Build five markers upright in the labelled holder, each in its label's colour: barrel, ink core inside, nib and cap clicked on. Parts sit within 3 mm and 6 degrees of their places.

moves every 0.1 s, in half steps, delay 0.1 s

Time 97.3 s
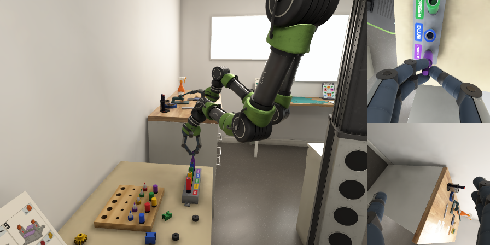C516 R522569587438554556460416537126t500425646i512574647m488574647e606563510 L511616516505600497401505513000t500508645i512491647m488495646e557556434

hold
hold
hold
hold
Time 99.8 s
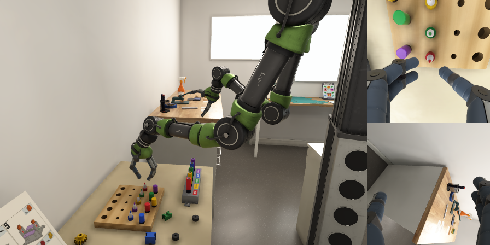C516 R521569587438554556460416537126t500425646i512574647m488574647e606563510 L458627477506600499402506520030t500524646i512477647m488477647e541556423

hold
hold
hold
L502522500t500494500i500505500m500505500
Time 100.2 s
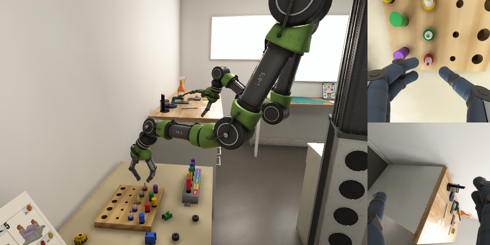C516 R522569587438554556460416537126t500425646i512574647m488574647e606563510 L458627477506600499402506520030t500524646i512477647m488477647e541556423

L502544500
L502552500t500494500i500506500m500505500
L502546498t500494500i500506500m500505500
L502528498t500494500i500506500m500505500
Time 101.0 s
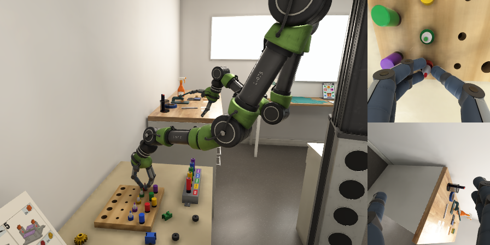C516 R522569587438554556460416537126t500425646i512574647m488574647e606563510 L458637477506600499402506520006t500511646i512488648m488488647e539555424

L502500498i500502499m500505500
Lt500496498i500504498m500502499
Lt500492497i500505498m500502499
L502488498i500504498
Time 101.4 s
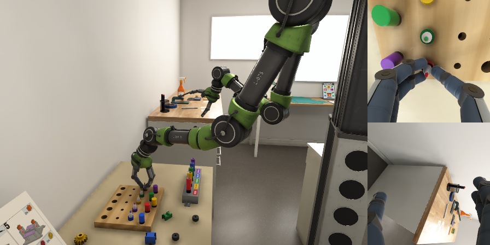C516 R522569587438554556460416537126t500425646i512574647m488574647e606563510 L458637477506600499402506520005t500511646i512489647m488489647e539555424

L502464498t500494498
L506434498i500505498
L516404496500498498500m500503498
L538394492
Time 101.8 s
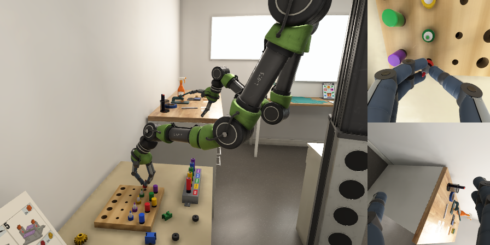C516 R521569587438554556460416537126t500425646i512574647m488574647e606563510 L459628477506600499402506519002t500509645i512490647m488489647e541557422

L566400487500496496500t500496498
L592420483500496494500t500495498m500503499
L612444479498496492500
L622466477498494492500
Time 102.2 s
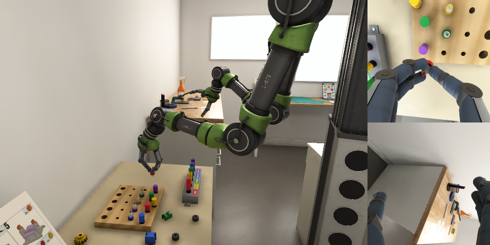C516 R522569587438554556460416537126t500425646i512574647m488574647e606563510 L472614475508600499402508517002t500508645i512490647m488489647e551560417

L628484477498494492500
L628494477498494492500
L626498477498496492500
L614498479498496494500
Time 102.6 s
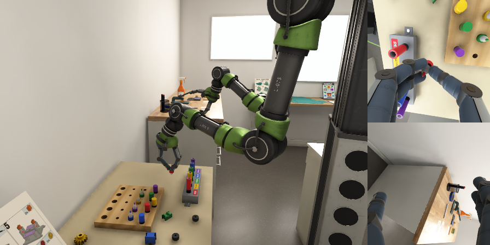C516 R522569587438554556460416537126t500425646i512574647m488574647e606563510 L492612471512599498402512514002t500508645i512490647m488489647e563563408

L594498481
L566500487
L538500490t500497499m500502499
L516500496
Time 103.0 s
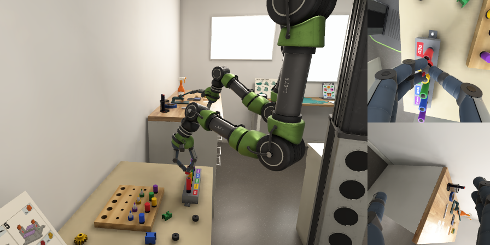C516 R522569587438554556460416537126t500425646i512574647m488574647e606563510 L505612469513599498402513513002t500508645i512490647m488489647e569564401

hold
hold
hold
L498506498498500496500
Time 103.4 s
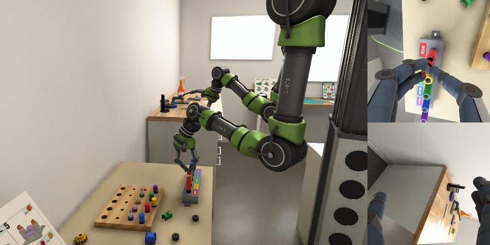C516 R521569587438554556460416537126t500425646i512574647m488574647e606563510 L506612469514599498402514513002t500509645i512490647m488489646e570564401

L496514500494500494500
L496520500494500494500
L498524500
L500528498
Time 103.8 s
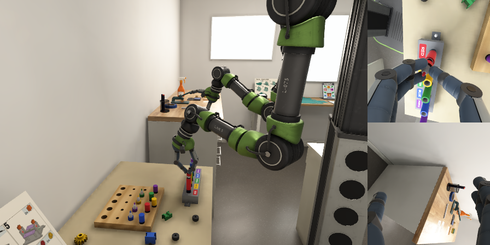C516 R521569587438554556460416537126t500425646i512574647m488574647e606563510 L505615469517598495402517512002t500509645i512490647m488489646e568564403

L502532498
L502534498
L502538496
L502538496t500496499m500503499
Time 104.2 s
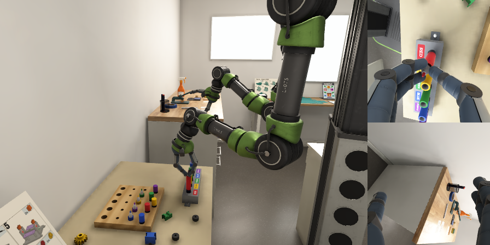C516 R522568587438554556460416537126t500425646i512574647m488574647e606562510 L505617469516599495402517512002t500508645i512490646m488489646e568563403

L504534494i500505500
L504518494m500504500
L504502494
L504500494
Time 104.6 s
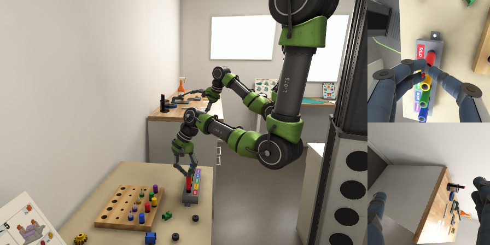C516 R522569587438554556460416537126t500425646i512574647m488574647e606563510 L505617469517598495402517512002t500508645i512489646m488488646e567564404

hold
hold
Lt500496498
hold
